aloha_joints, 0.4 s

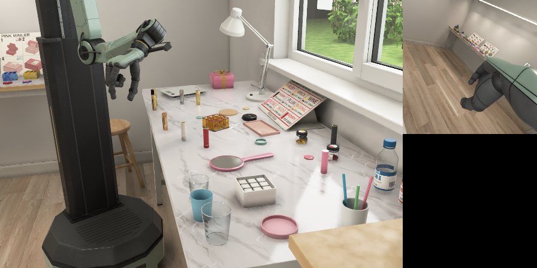R joints -18 0 111 -56 -107 83, 495 -57 230, 14 -26 -96, 12 -95 27, 27, tips 19 23 149, 20 88 150, 8 52 90, -13 48 80. Torso joints 779. Base. Camera 1695 -602 553, -76 55 -34, 59 80 -3
[-0.323, -0.004, 1.944, -0.984, -1.860, 1.451, 0.24, 0.019, 0.023, 0.149, 0.020, 0.088, 0.150, 0.008, 0.052, 0.090, -0.013, 0.048, 0.080, 0.779, 0.000, 0.000, 0.000]

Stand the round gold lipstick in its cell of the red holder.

[-0.580, -0.162, 2.045, -0.968, -1.891, 1.557, 0.15, 0.020, 0.033, 0.148, 0.021, 0.077, 0.149, 0.008, 0.052, 0.089, -0.013, 0.048, 0.079, 0.779, 0.000, 0.000, 0.000]
